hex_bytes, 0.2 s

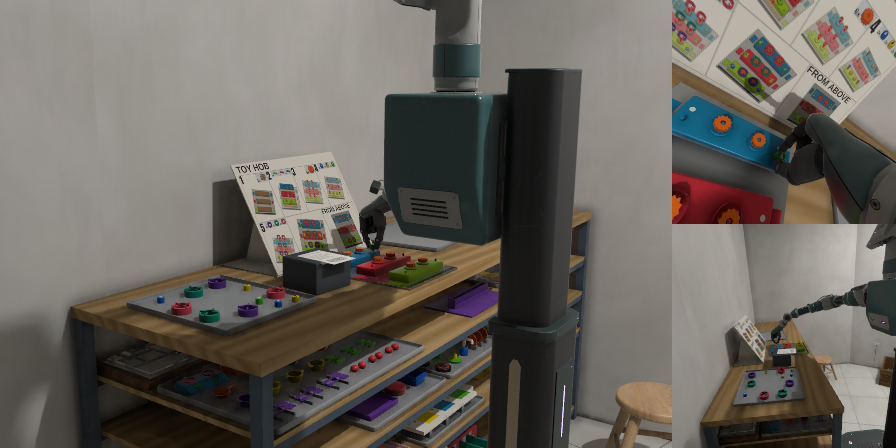R 98 438 1924, 1 100 -1, -71 1 71, 4, tips 15 34 124, 15 61 126, 6 44 67, -10 41 60, -22 41 54. Base. Camera 484, 0 20 98, 100 0 0

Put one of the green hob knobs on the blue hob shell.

801803821800800800FFF800800800800800800800800800800800800800800800800800800
